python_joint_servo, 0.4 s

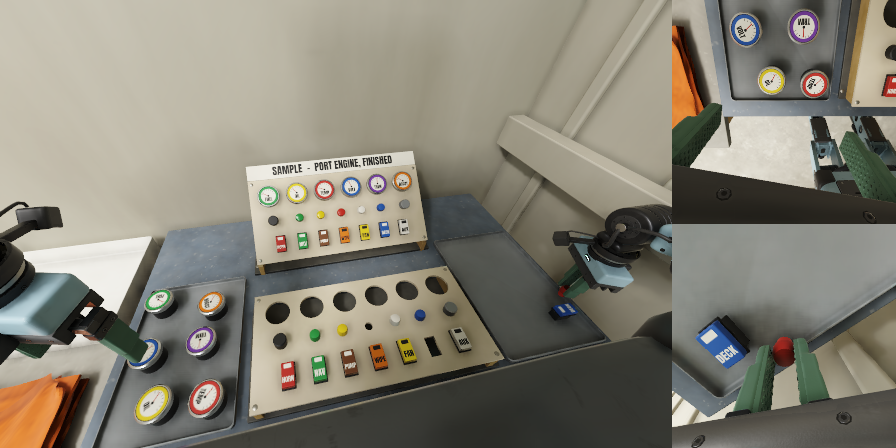R joints 86 90 -97 89 -90 68 -66, 329 -622 907, 0 0 -100, 91 -42 0, 20. L joints 98 62 -66 139 105 -105 65, 286 250 1120, -1 0 -100, -24 -97 1, 110. Torso joints 501. Base. Head -11 44. Camera 117 -17 1430, 71 -14 -69, -20 -98 0
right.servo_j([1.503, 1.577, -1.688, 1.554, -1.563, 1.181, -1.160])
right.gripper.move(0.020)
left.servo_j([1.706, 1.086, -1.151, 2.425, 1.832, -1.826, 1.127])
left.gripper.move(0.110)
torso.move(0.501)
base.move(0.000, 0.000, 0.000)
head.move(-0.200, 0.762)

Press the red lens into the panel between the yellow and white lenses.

right.servo_j([1.559, 1.634, -1.566, 1.748, -1.594, 1.361, -1.020])
right.gripper.move(0.008)
left.servo_j([1.705, 1.085, -1.152, 2.424, 1.831, -1.825, 1.125])
head.move(-0.200, 0.761)
